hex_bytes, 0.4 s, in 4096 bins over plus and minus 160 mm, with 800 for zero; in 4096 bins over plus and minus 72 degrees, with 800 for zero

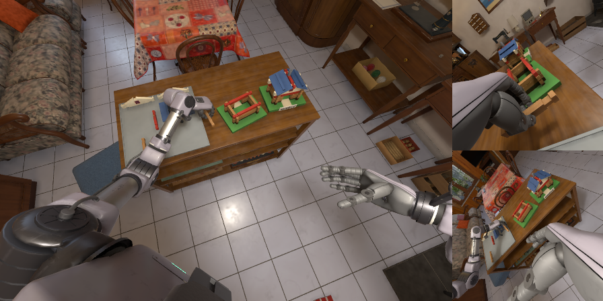R 270 410 65, -94 33 -3, 18 59 79, 96, tips 15 -12 123, 26 105 124, 5 106 125, -16 106 122, -40 102 103. L -96 724 476, 7 100 3, -89 7 -44, 8, tips 15 -36 124, 22 -59 125, 5 -59 125, -12 -42 56, -28 -39 51. Base. Head 30 69. Camera 838, 0 93 36, 100 0 0

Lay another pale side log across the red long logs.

80080080080080080000080080080080080080080080080080080080080080080082D2D37837FF7F57B9FFF800800800800800800800800800800800800800800800800800800800800
